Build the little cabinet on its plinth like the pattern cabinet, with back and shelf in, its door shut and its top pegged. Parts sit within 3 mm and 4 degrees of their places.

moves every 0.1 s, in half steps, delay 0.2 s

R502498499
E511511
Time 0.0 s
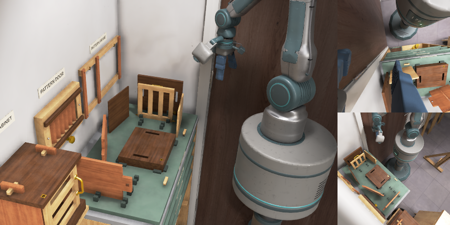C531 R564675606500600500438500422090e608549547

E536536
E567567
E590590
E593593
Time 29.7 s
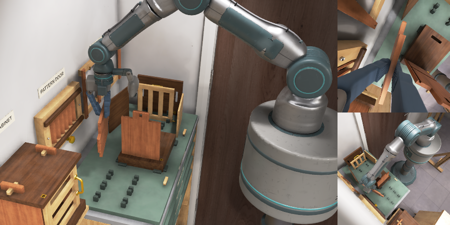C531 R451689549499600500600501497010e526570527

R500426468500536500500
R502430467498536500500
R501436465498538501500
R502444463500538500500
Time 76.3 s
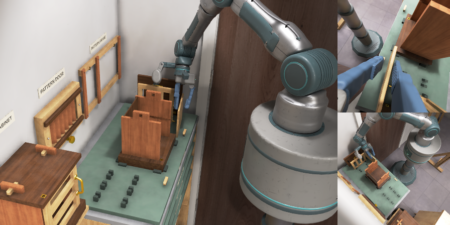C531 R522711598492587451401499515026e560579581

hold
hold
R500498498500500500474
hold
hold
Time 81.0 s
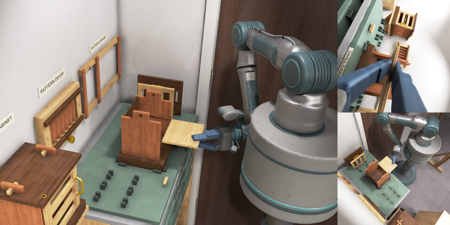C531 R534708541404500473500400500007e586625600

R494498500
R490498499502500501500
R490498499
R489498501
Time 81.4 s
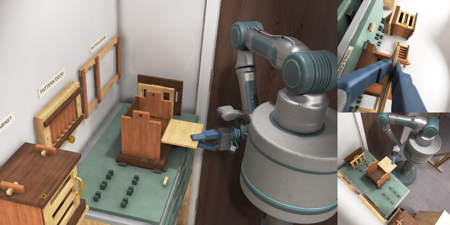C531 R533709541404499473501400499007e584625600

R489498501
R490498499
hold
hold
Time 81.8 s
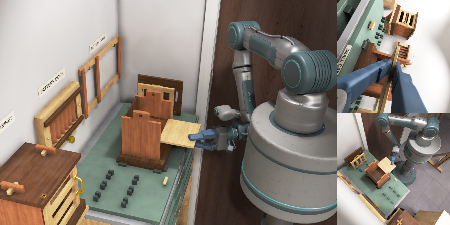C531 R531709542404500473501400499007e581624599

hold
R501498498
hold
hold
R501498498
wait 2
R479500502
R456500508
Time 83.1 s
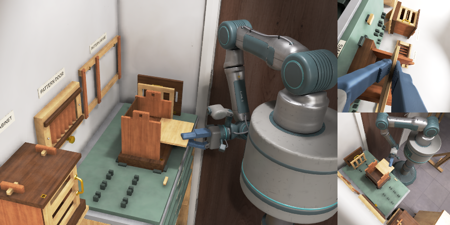C531 R523709544404499473501400499007e570622594

R438500513
R438500513
R444502513
R455502510
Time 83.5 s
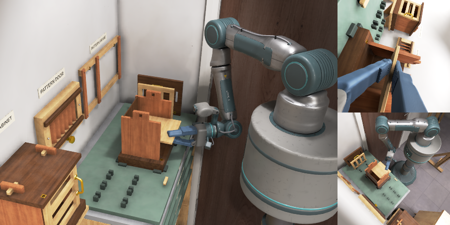C531 R510709547404499473502400499007e557619588

R476502505
hold
hold
R501502498
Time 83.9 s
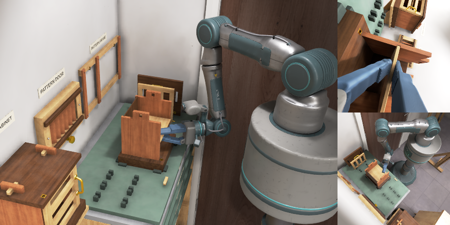C531 R500709550404499473501400499007e551617583

R501498498
hold
hold
hold
hold
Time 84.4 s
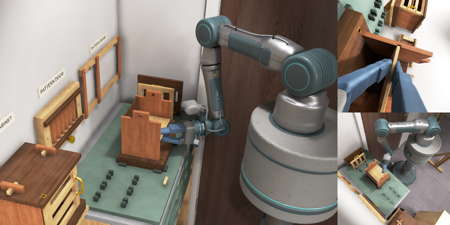C531 R500709550404499473501400499007e550617583

hold
R501498498
hold
hold
R501498498500500500515
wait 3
R501496498
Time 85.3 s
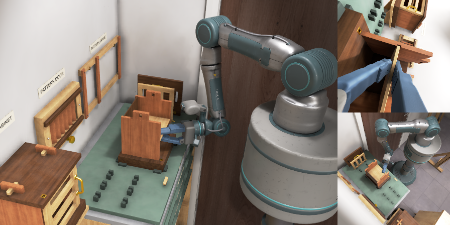C531 R500709550404500473501400499015e550616583

R502490499
R506486500
R524488505
R547494511
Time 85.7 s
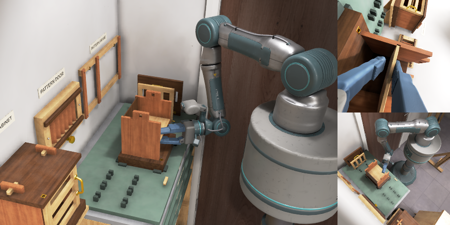C531 R500708550404499473501400499022e550616583

R570496518
R582494525502500501506
R571478537514498496500
R549460547525496491500
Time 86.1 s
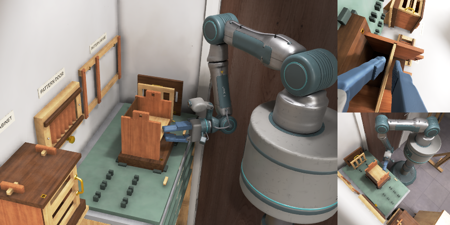C531 R509707552404499473501400499022e559615589

R523448552535496487500
R508446550536496485500
R500446550536496486500
R499446550536496486500
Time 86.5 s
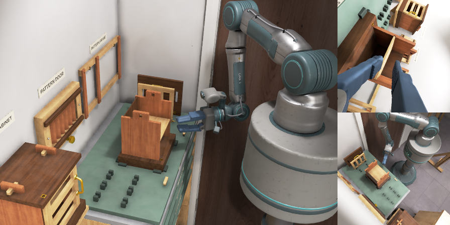C531 R520700562404509473495401483028e575601596

R498446550536496487500
R499446551536496488500
R497448552537496488500
R497448553537496489500
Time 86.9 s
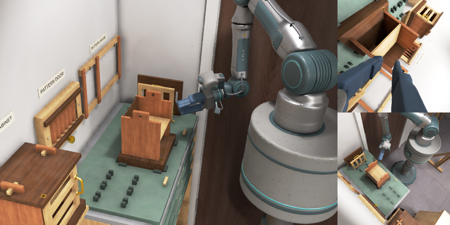C531 R520689573407526475486410459028e580577590

R498450554535496490500
R500450555536498491500
R501448553537498490500
R503446550538498490500
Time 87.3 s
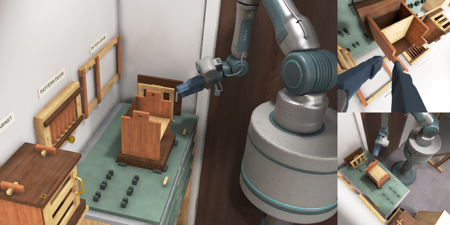C531 R519679585410540481480426436028e584559581

R503444547537498490500
R505444545537498489500
R506442543536498490500
R508440542536498490500
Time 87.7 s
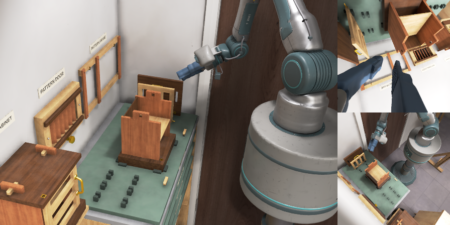C531 R520668597414550492477447418028e587546571

R509438541537498489500
R509438539535498489500
R511440536535498490500
R510444536533498490500
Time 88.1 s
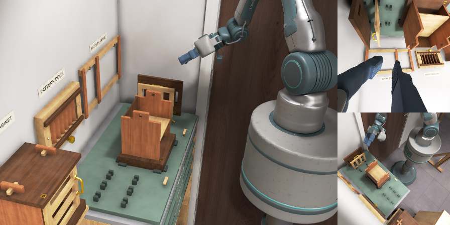C531 R522655606418557505475472407028e591535559

R509454527527500491500
R505468518519500495500
R502482508
hold
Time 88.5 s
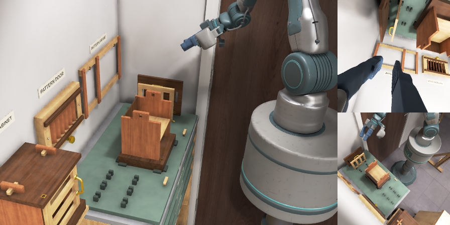C531 R524644614422561517475496403028e594528550

hold
hold
hold
hold
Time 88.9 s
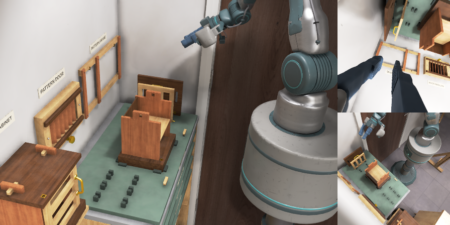C531 R524642615423561520475500403028e595528548

hold
R501496496
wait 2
R501498496
hold
R501500496
R499506496e498510500
R499514496e498518500
R501522496e498528500
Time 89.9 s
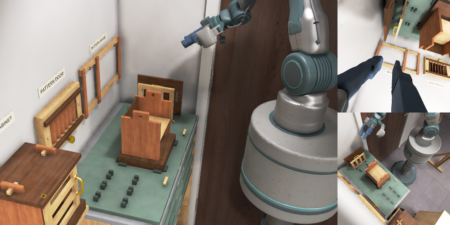C531 R524642615423561520475500403028e595528548

R501530498e498536501
R501540498e499544502
R499548496e495548505
R499550496e496548507
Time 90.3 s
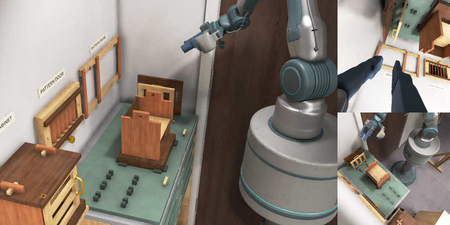C531 R524649615423561520475500403028e595533548

R501548496e496548507
R501542498e499544504
R501540498e499544502
R501540496e498544500
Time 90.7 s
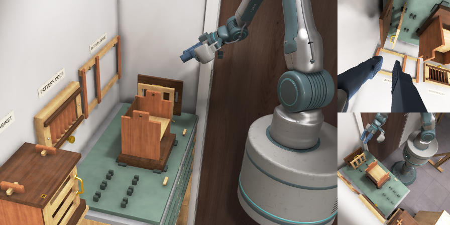C531 R524660615423561520475500403028e594543549

R501542496e499544502
R499538496e498544500
R500540498e498544500
R501542498e499546502
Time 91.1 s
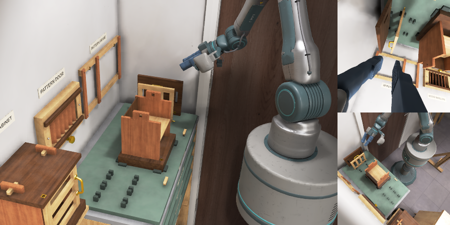C531 R524669615423561520475500403028e594552549

R501542496e499544502
R501538496e498542500
R499538496e498542500
R501538498e498544500
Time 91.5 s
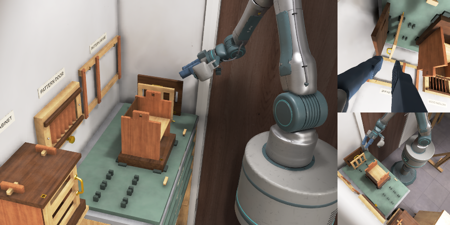C531 R524678615423560520475500403028e594561549

R501540498e499544502
R501538498e498542500
R499540496e498542500
R499540496e498544500
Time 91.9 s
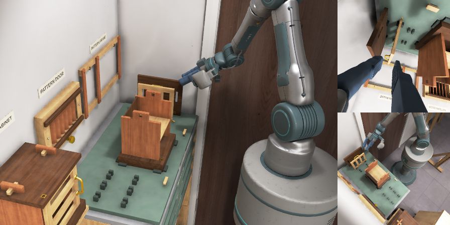C531 R524687615423561520475500403028e594570549

R499542496e499544502
R501538498e498544500
R501540498e499544502
R501538498e498544500
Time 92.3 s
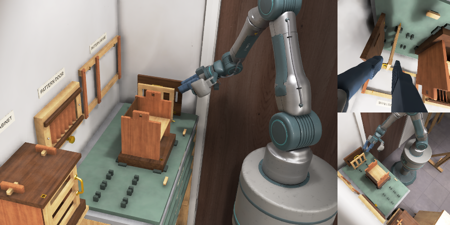C531 R524696615423561520475500403028e594579549

R500540498e498544500
R500540498e498544500
R501536496e500542498
R501528496e502538493
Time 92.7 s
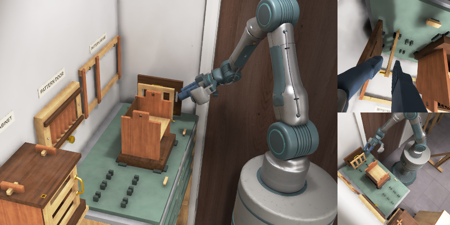C531 R524705615423561520475500403028e594588549

R501518498e500528494
R499508498
hold
hold
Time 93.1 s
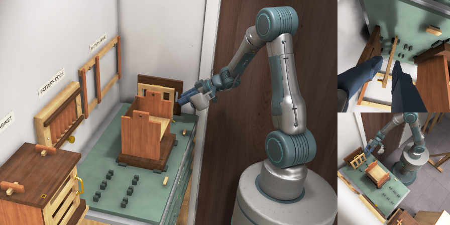C531 R524710615423560520475500403028e595596548

hold
hold
R488506501
R472516503502498500500
R460524506
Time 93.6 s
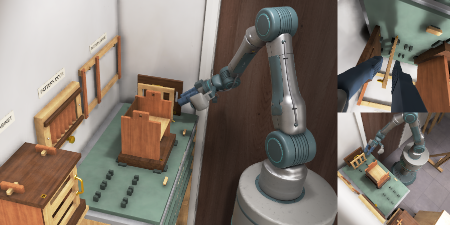C531 R524711615423561520475500403028e595596548

R461528508
R469524507
R476518504
R486508501
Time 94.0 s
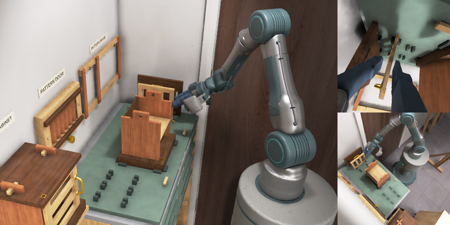C531 R517715617423561519476501403028e590600553

R494502501
R500500502
hold
R500498500
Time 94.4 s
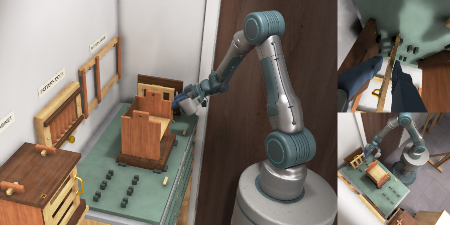C531 R513718618423561519476501403028e587602555

R500498498500500500472
hold
R501496498
R501496498
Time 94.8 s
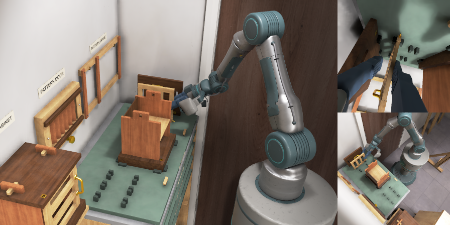C531 R513719619423561519476501403028e587602555

hold
hold
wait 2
R500478498
R501460498
